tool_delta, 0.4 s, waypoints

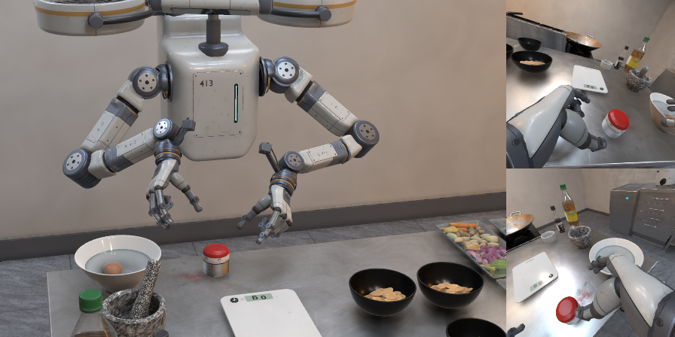R -148 826 1748, 54 73 -42, -66 6 -75, 80, tips 15 -1 124, 24 94 125, 6 94 125, -10 40 66, -21 39 60. L 10 883 1781, -70 59 -41, -48 4 88, 55, tips 15 1 124, 15 -94 125, 6 -43 74, -10 -41 66, -21 -39 59. Camera 1815, 1 38 93, 100 -2 0

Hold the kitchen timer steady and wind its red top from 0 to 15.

done
